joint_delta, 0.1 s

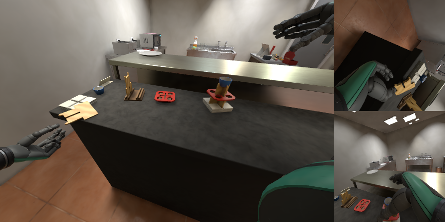R joints 19 63 60 109 87 -92 43, 365 -477 1328, 57 57 -59, 82 -47 33, 96, tips 15 -12 123, 21 106 124, 4 106 125, -13 107 122, -28 104 102. L joints 112 83 -126 118 -121 12 4, 552 251 1006, 73 -67 10, -28 -17 94, 25, tips 15 -27 124, 24 -67 125, 6 -67 125, -10 -40 66, -21 -39 59. Torso joints 269. Base. Head -20 32. Camera 128 -31 1337, 74 -29 -60, -34 -94 3

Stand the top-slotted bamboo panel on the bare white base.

R501501500499500500500500 L435465574481458506560496t500499500i500501500m500502500r500499500l500500500 B500500500
